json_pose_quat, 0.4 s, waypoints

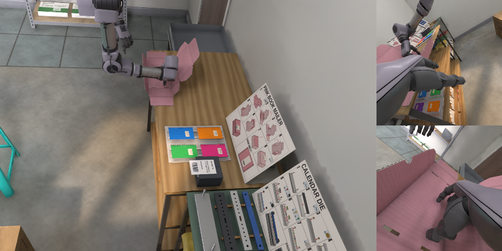R 344 -31 817, 0 -1 -100, 3 100 -1, 45, tips 15 5 124, 24 87 126, 5 43 74, -11 40 66, -27 38 60. L 115 248 834, 6 -16 -99, -34 93 -17, 35, tips 65 -35 118, 27 -116 120, 5 -54 104, -12 -57 106, -32 -63 100. Base. Camera 60 -1477 2039, 22 64 -73, 97 -17 14
{"right": {"position": [0.344, -0.031, 0.817], "rotation": [0.000, 0.016, 1.000, -0.003], "gripper": 0.045, "thumb": [0.015, 0.005, 0.124], "index": [0.024, 0.087, 0.126], "middle": [0.005, 0.043, 0.074], "ring": [-0.011, 0.040, 0.066], "little": [-0.027, 0.038, 0.060]}, "left": {"position": [0.115, 0.248, 0.834], "rotation": [0.017, -0.173, 0.981, -0.085], "gripper": 0.035, "thumb": [0.065, -0.035, 0.118], "index": [0.027, -0.116, 0.120], "middle": [0.005, -0.054, 0.104], "ring": [-0.012, -0.057, 0.106], "little": [-0.032, -0.063, 0.100]}, "base": [0.000, 0.000, 0.000]}

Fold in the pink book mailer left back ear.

{"right": {"position": [0.339, -0.032, 0.807], "rotation": [-0.001, 0.015, 1.000, -0.022], "gripper": 0.047, "thumb": [0.016, 0.005, 0.124], "index": [0.024, 0.091, 0.126], "ring": [-0.011, 0.040, 0.065], "little": [-0.027, 0.037, 0.060]}, "left": {"position": [0.114, 0.248, 0.834], "gripper": 0.072, "thumb": [0.015, 0.013, 0.123], "index": [0.026, -0.105, 0.125], "middle": [0.005, -0.043, 0.074], "ring": [-0.011, -0.040, 0.066], "little": [-0.027, -0.038, 0.060]}}
